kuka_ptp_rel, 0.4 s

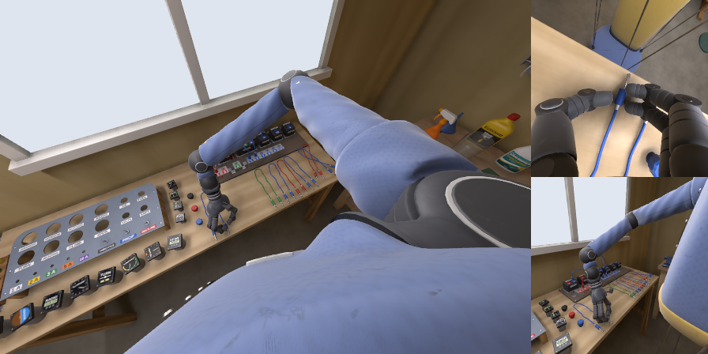R joints 77 16 -116 104 -64 10 57, 445 34 10, -48 2 -87, -43 87 26, 17, tips 0 -22 158, 15 18 160, -15 19 160. Torso joints 909. Base. Head -24 57. Camera 122 -32 862, 50 -22 -84, -40 -92 0

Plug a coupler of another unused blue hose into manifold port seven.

PTP_REL {A1 1.10, A2 -3.33, A3 -1.18, A4 -1.20, A5 -3.04, A6 0.91, A7 -1.39}
GRIP(18.4)
SET_base({forward 0.0, left 0.0, turn_left 0.04})
